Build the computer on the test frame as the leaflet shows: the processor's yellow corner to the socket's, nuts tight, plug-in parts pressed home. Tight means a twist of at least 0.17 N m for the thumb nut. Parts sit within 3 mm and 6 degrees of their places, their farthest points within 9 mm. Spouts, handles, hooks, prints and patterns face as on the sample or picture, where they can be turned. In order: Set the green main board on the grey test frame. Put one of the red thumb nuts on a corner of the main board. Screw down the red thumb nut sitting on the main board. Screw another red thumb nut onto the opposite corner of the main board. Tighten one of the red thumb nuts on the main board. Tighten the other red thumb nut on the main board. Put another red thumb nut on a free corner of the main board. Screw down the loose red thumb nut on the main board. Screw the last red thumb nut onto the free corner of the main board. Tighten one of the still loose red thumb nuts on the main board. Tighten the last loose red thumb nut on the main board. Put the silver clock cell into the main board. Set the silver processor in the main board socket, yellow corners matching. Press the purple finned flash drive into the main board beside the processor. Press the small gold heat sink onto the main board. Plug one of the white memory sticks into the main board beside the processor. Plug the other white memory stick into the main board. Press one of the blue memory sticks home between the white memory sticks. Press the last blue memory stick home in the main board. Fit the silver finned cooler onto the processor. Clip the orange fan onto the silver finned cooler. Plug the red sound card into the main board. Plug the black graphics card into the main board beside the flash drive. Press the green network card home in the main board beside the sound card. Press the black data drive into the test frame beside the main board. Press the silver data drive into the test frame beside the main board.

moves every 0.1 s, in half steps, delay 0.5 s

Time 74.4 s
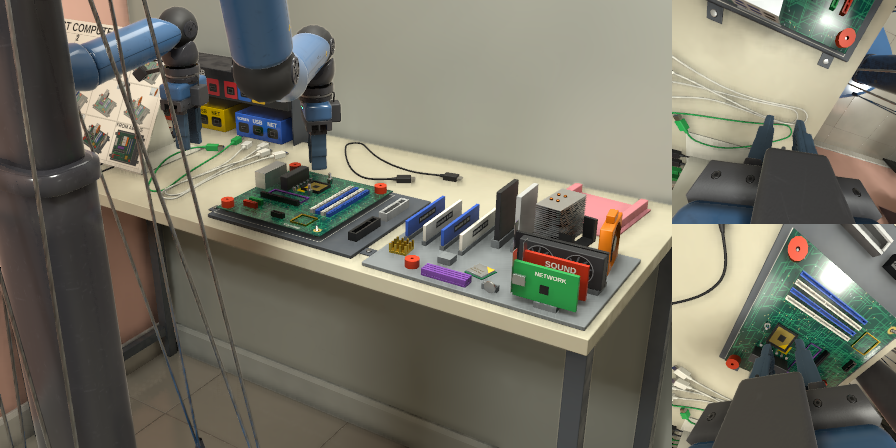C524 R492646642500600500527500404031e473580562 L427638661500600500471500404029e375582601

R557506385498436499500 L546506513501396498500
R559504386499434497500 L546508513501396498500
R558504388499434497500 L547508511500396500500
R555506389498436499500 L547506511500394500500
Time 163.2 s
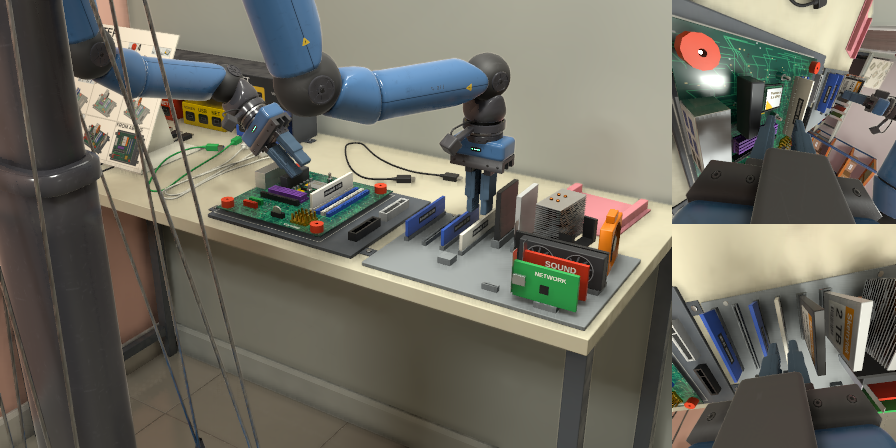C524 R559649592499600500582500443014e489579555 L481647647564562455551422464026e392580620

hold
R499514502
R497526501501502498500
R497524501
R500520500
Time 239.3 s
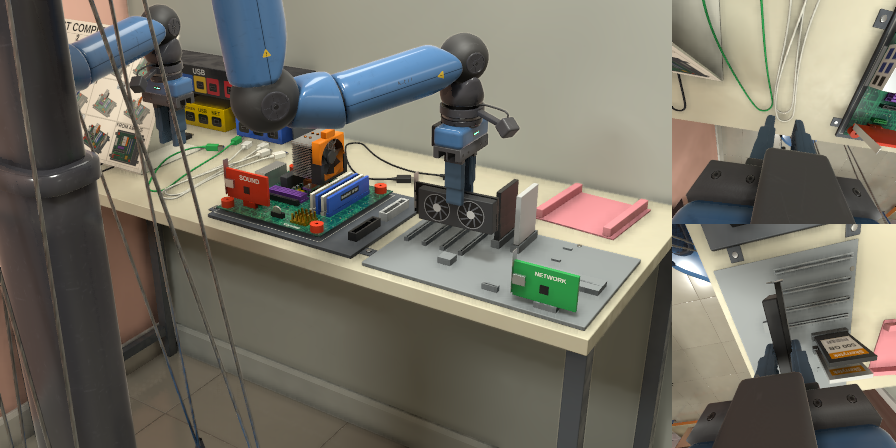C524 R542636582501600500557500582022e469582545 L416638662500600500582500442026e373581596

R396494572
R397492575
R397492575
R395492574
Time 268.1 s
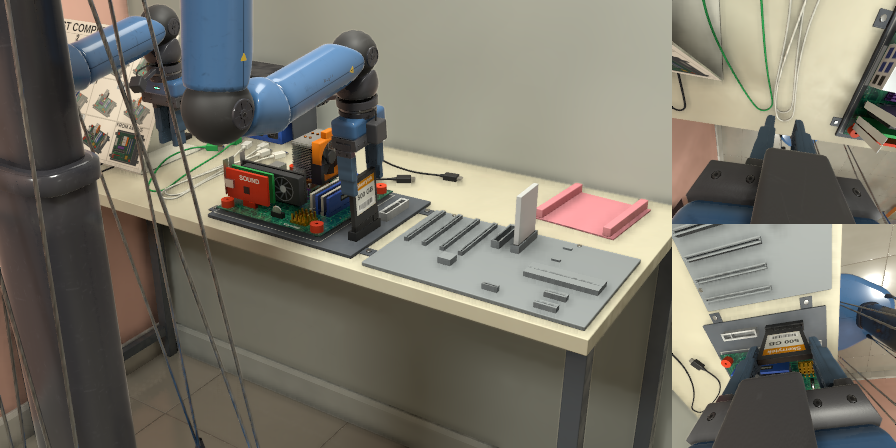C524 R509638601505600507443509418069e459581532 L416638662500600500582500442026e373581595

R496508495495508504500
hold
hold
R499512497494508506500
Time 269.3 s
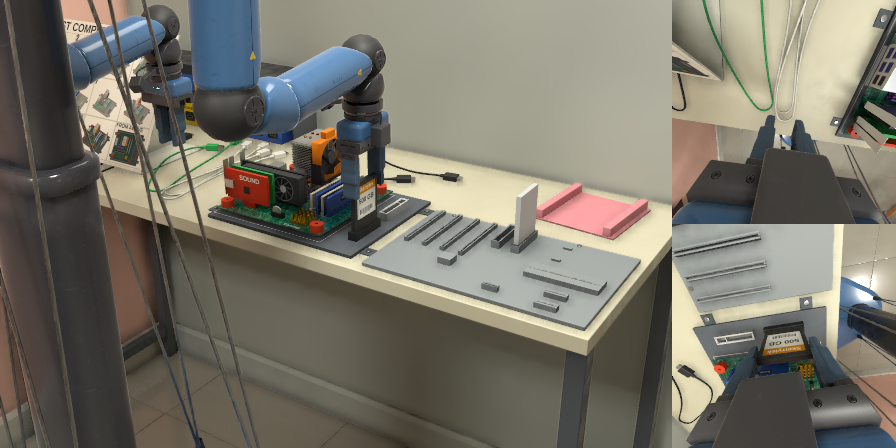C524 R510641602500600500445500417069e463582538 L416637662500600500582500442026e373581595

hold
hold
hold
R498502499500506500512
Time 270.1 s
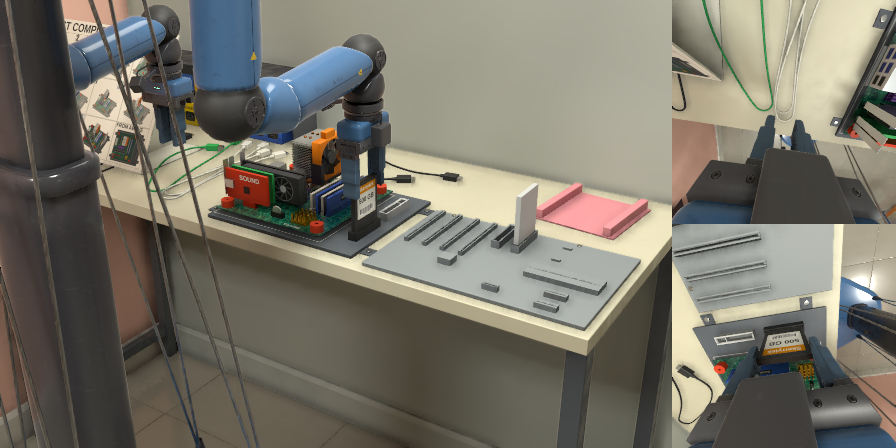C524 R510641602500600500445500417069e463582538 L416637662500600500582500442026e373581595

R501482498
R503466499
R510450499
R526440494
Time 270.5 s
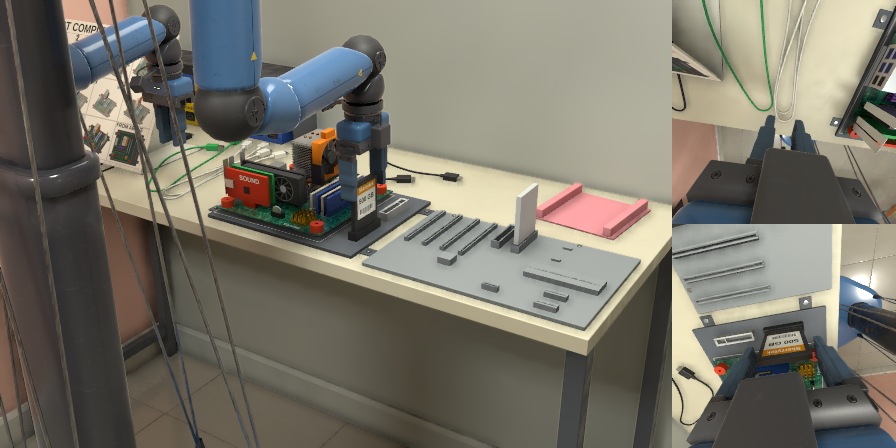C524 R510641602500600500443500418081e463582537 L416637662500600500582500442026e373581595

R559458486
R591480478
R612494474
R619498474
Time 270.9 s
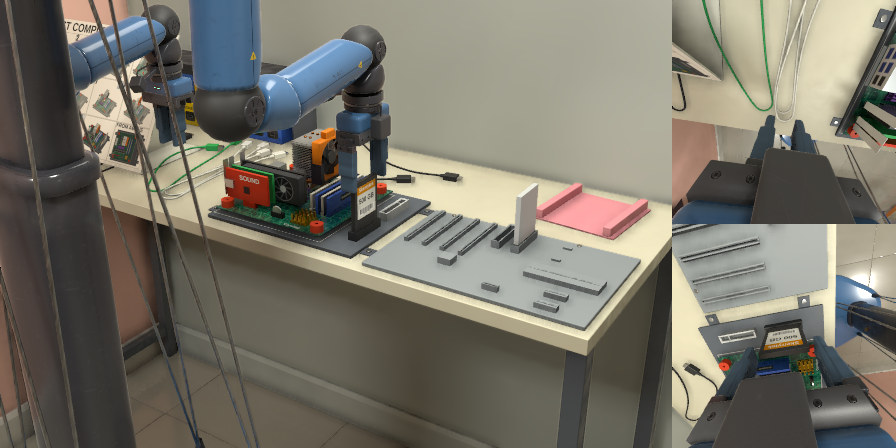C524 R511634602500600500442500418081e463582538 L416637662500600500582500442026e373581595

R623498471
R623498471
R623498471
R620498472
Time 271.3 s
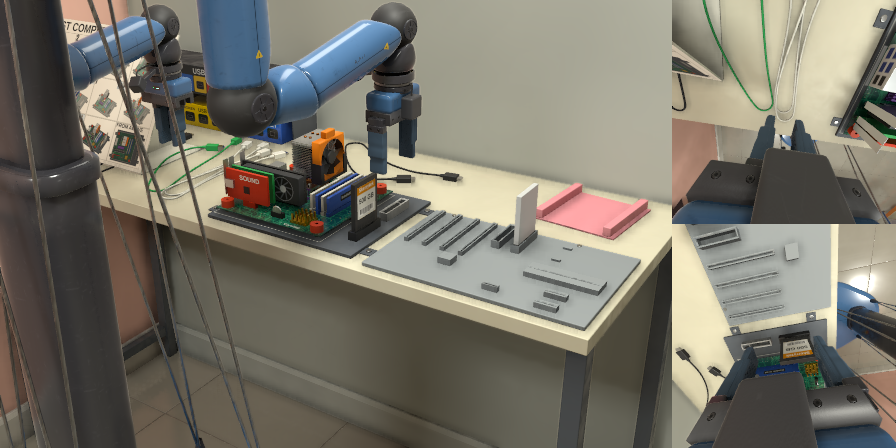C524 R529628598500600500442500418081e470582546 L416637662500600500582500442026e373581595

R610502473
R594506478
R564520486
R535534492
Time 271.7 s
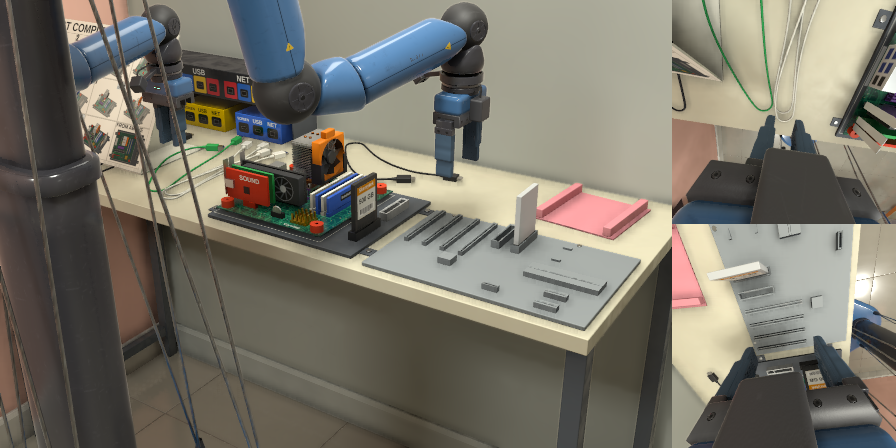C524 R556627592499600500442500418081e486580554 L416638662500600500582500442026e373581595

R513528498
R502512501
hold
R500502500
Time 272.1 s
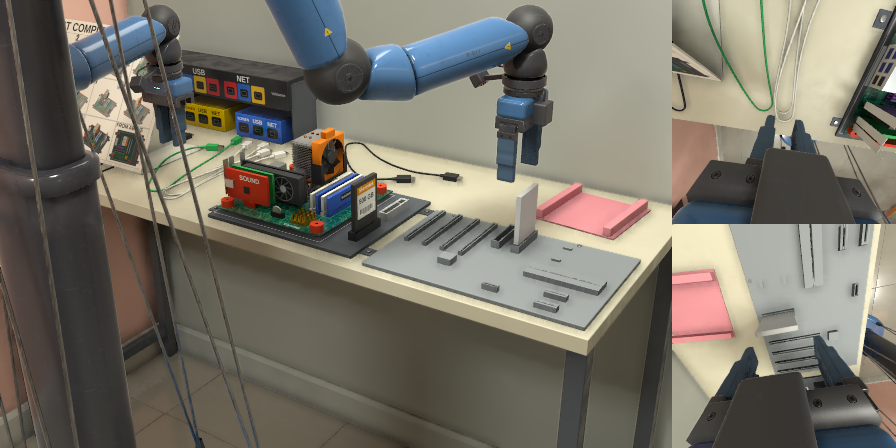C524 R576629587499600500442500418081e502574557 L416638662500600500582500442026e373581595

hold
hold
hold
hold
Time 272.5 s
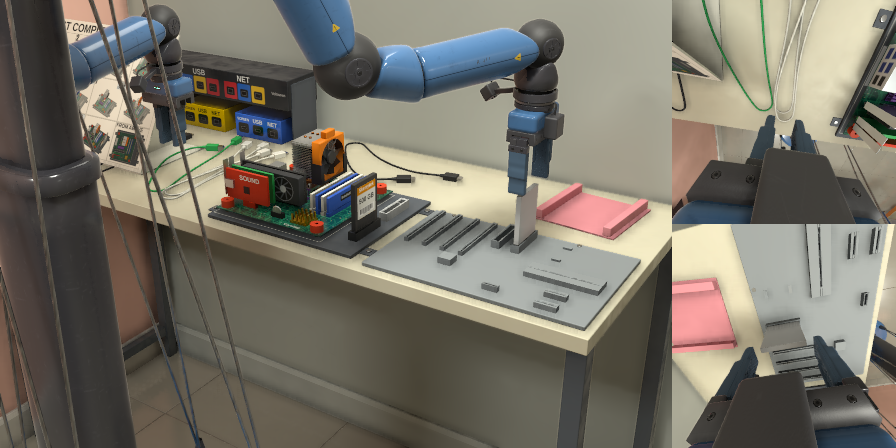C524 R577633587500600500442500418081e503574558 L416638662500600500582500442026e373581595

R498514503
R500530504498498499500
R499534502
R500528500
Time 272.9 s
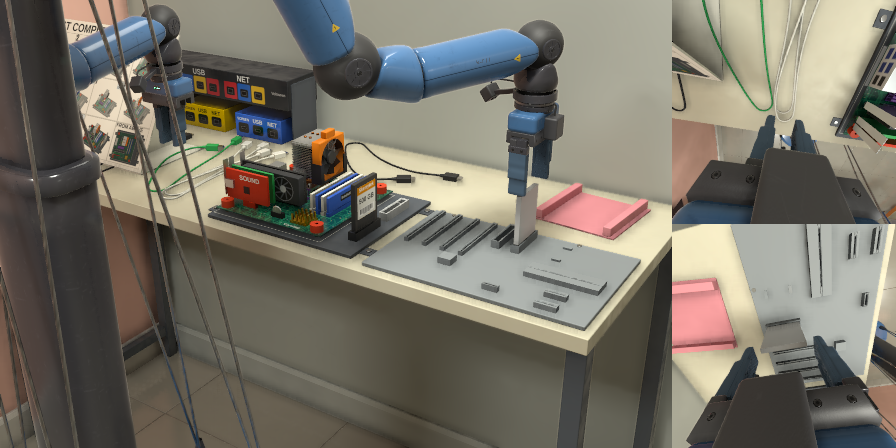C524 R578634587500600500442500418081e503574558 L416638662500600500582500442026e373581595

R500516500
hold
hold
R498500499500500500478
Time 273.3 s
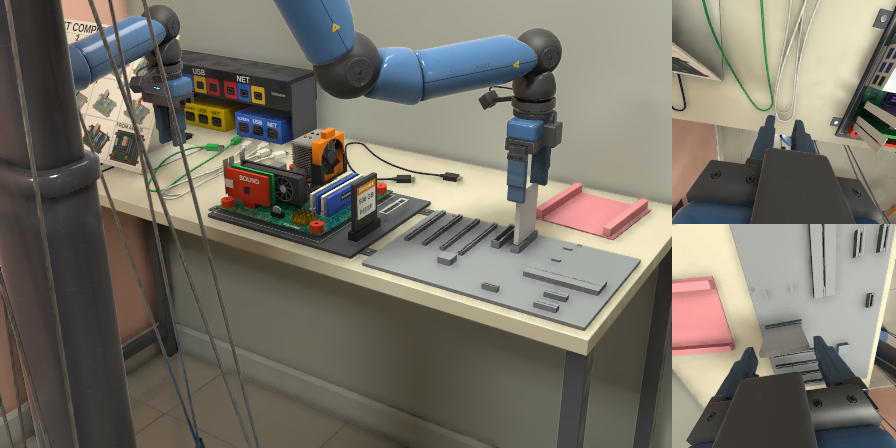C524 R578639587500600499443499418081e503574558 L416638662500600500582500442026e373581595

hold
R500500500
hold
hold
hold
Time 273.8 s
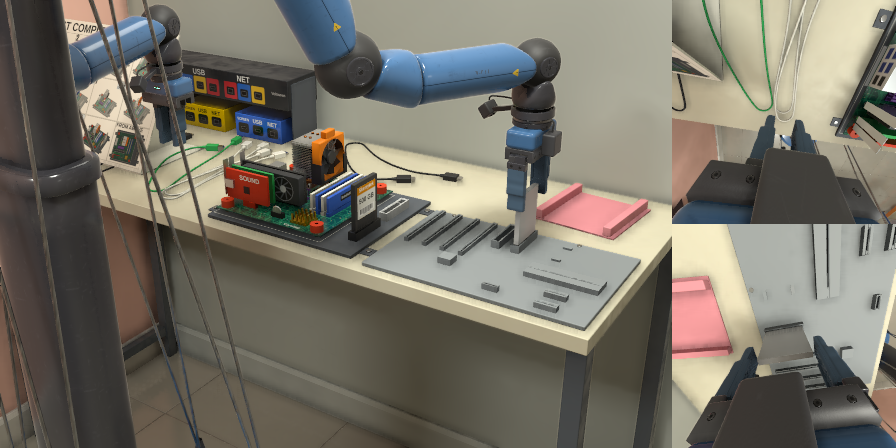C524 R578641587500600499443500418081e504573558 L416638662500600500582500442026e373581595

R500496500
R500482500
R497466501500498500500
R490456506500486500500
R480454514500468500500
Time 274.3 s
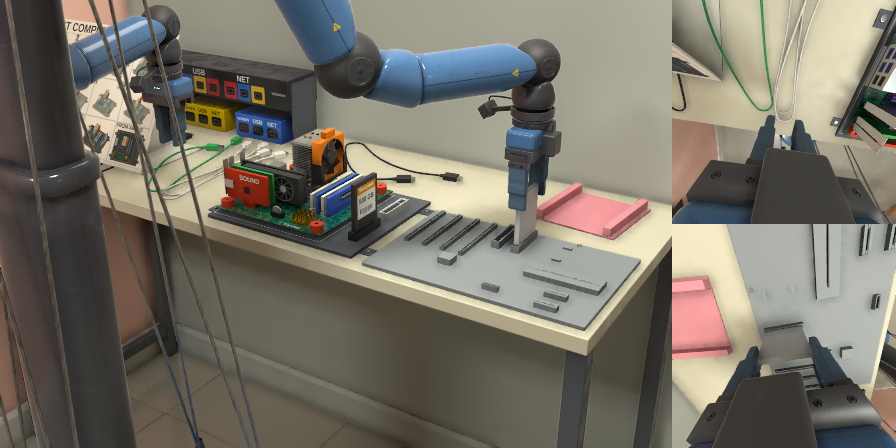C524 R578641587500600499443499418069e504573558 L416638662500600500582500442026e373581595

R466470522500444500500
R454488529499424502500
R451496534499416502500
R450498536500414500500
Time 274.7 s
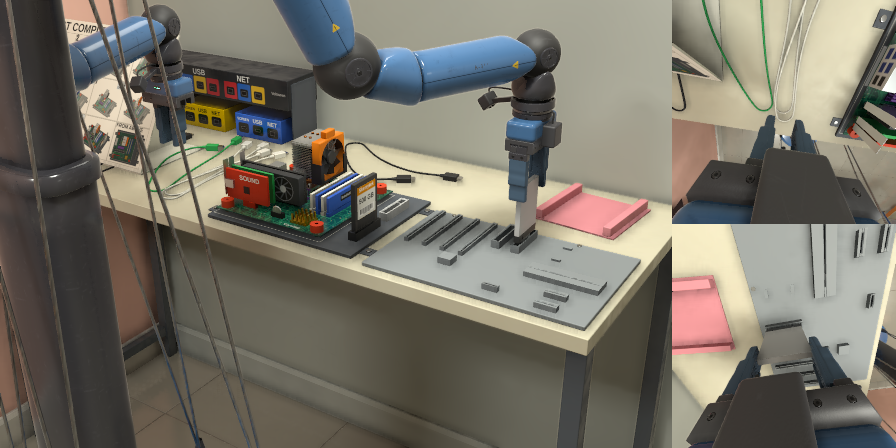C524 R577635588500600499447500415069e502574558 L416638662500600500582500442026e373581595

R448498535502414501500
R449500533501414503500
R449498533499414502500
R450498536500412500500
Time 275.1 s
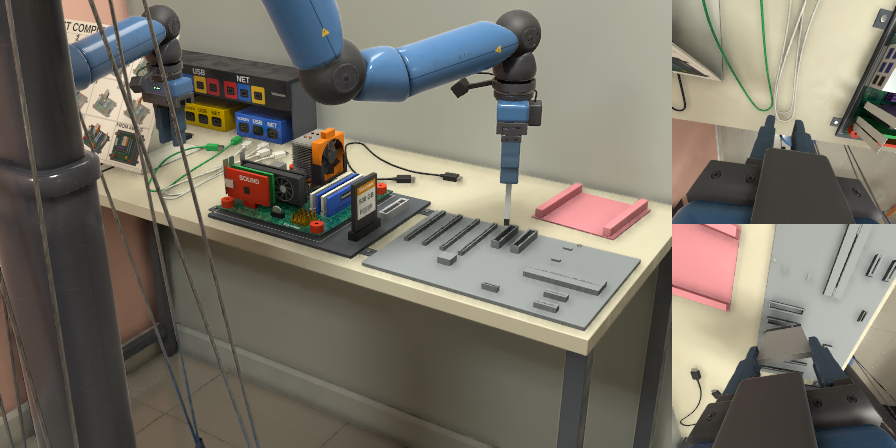C524 R568630594500600499498499400069e496576558 L416638662500600500582500442026e373581595

R450498536500414500500
R449498533500414500500
R449498533500414500500
R449498533502414501500
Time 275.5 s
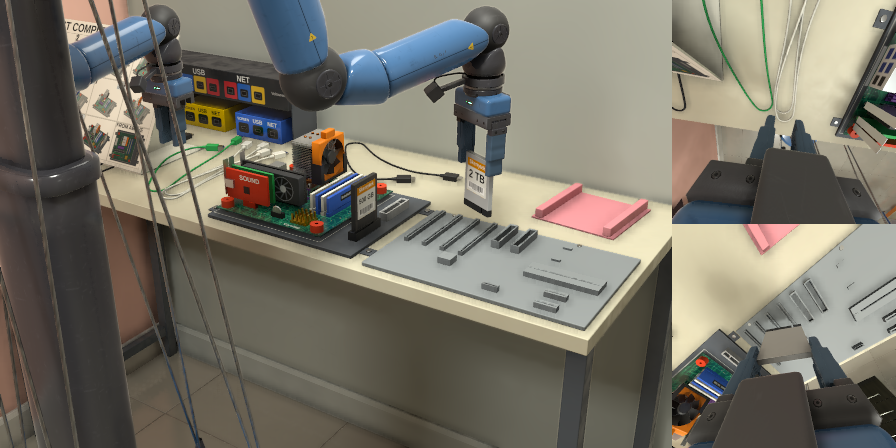C524 R556630601500600499560500420069e489578558 L416638662500600500582500442026e373581595

R451498534501414503500
R450498536500412500500
R450498536500414500500
R449498533500416500500
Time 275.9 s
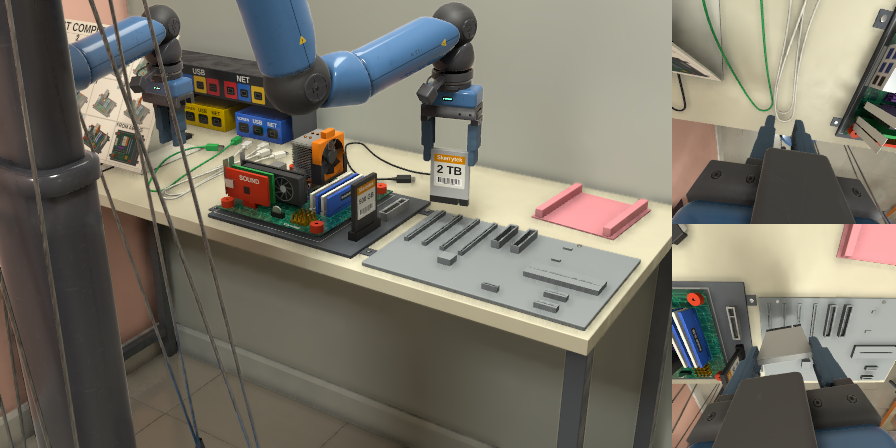C524 R545630609501600499597499475069e484580558 L416638662500600500582500442026e373581595

R455498530500424500500
R463504525500436500500
R475520516502456501500
R486534508502476501500
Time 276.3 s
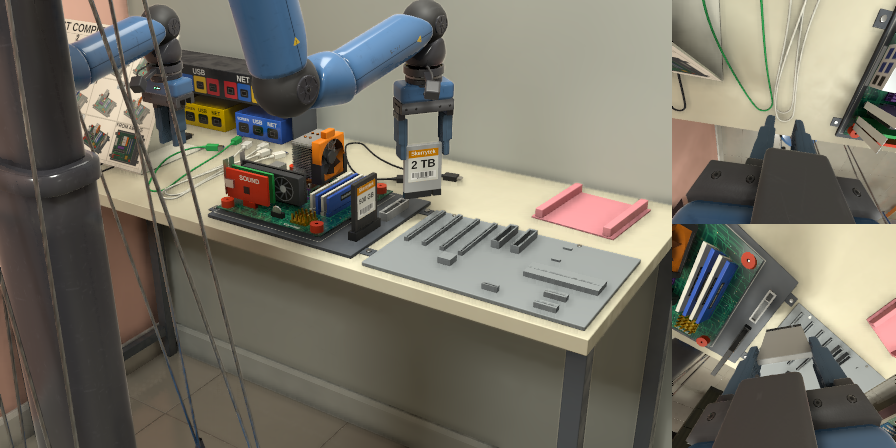C524 R533630617500600500591500541069e480580558 L416638662500600500582500442026e373581595

R494528503
R500514500500498500500
hold
R500500500
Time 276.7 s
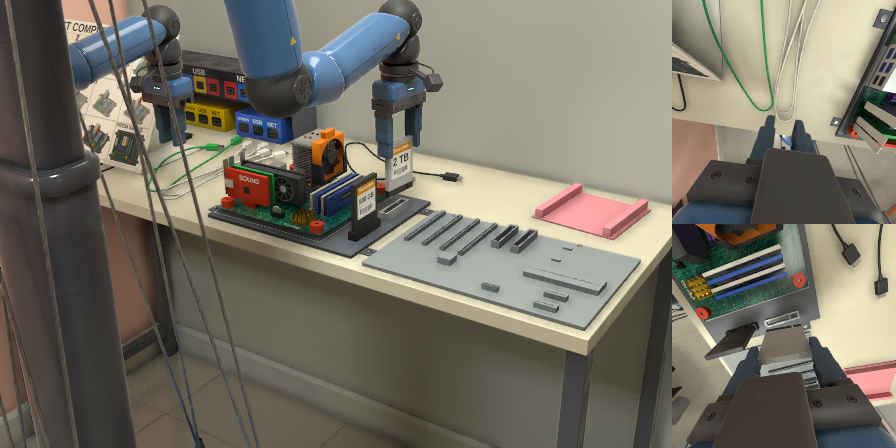C524 R525632622500600500561500579069e478580558 L416638662500600500582500442026e373581595

hold
hold
hold
R498502499504500498500
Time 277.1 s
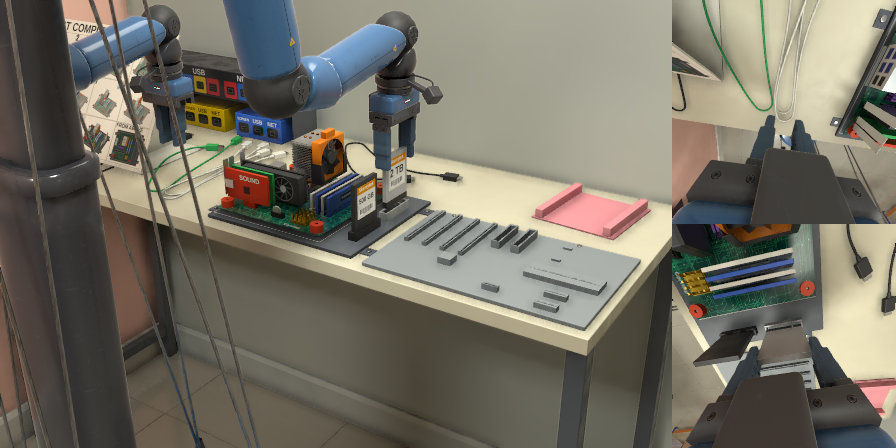C524 R524636623500600500558500582069e478580558 L416638662500600500582500442026e373581595

R498504496507500495500
R496506495508500493500
R496506495507500495500
R498506496
R498506496
R496504495
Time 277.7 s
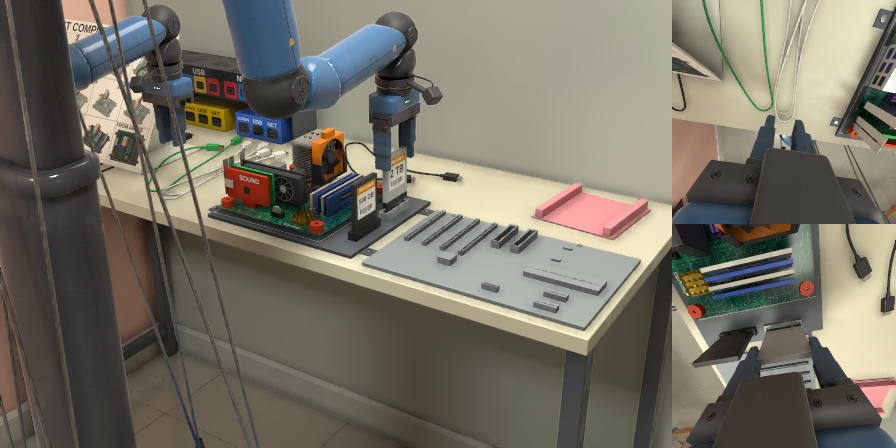C524 R524636623501600502558498582069e476581556 L416638662500600500582500442026e373581595

R495502493
R496506495496500502500
R499510497490500506500
R499508497
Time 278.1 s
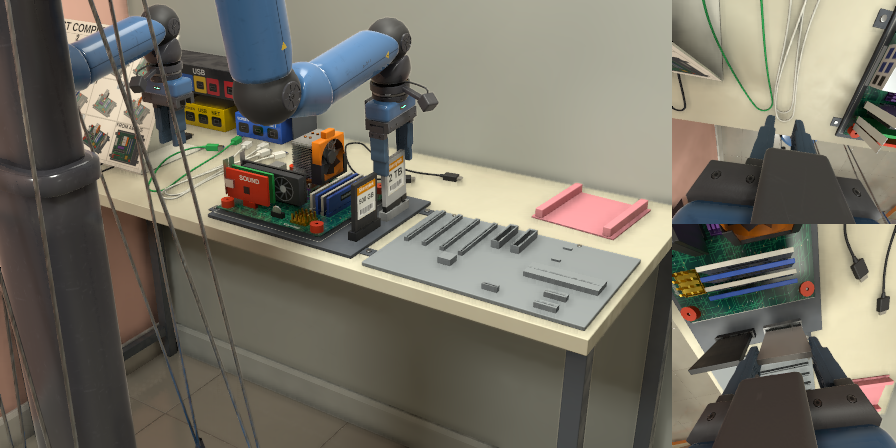C524 R523638622504600506558493581069e474581553 L416637662500600500582500442026e373581595

hold
R497502494496500502500
hold
R497502494
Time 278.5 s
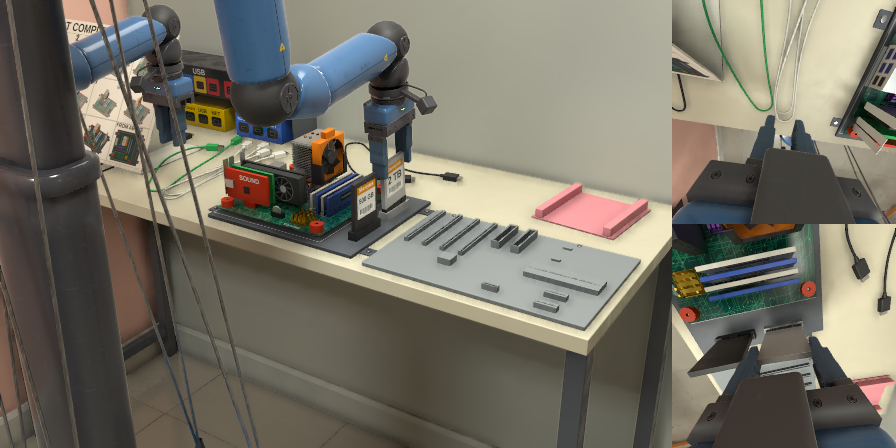C524 R523639622504600506557493582069e475581554 L416638663500600500582500442026e373581596

R499508497493500505500
R502516501490500506500
R502522501
R499528497496500502500
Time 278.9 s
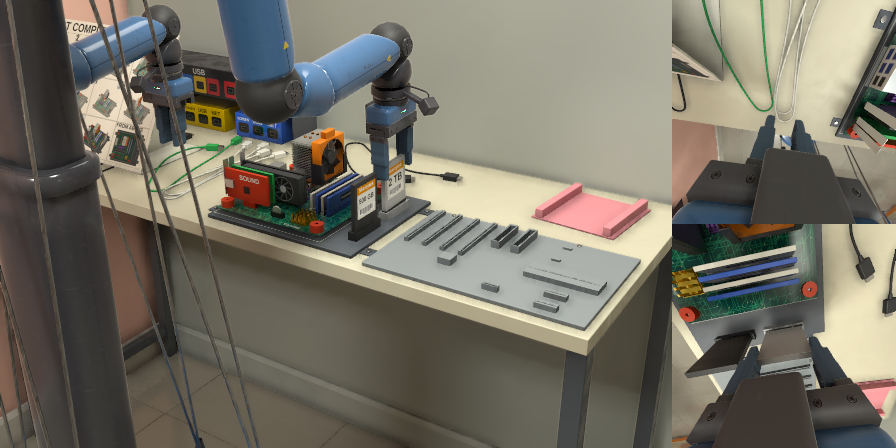C524 R524640622503600504557495582069e475581554 L416638663500600500582500442026e373581595

R498530496
hold
R499516497
R499504497
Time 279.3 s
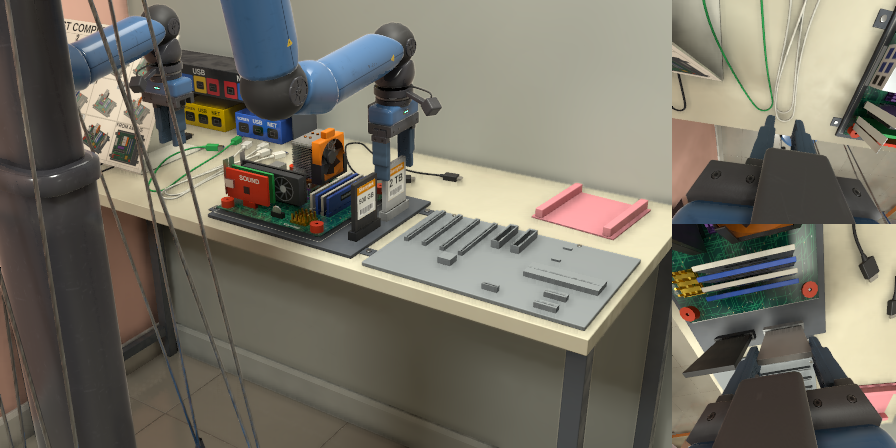C524 R524641623500600501557499582069e478580558 L416637662500600500582500442026e373581595

R500500500
hold
hold
hold
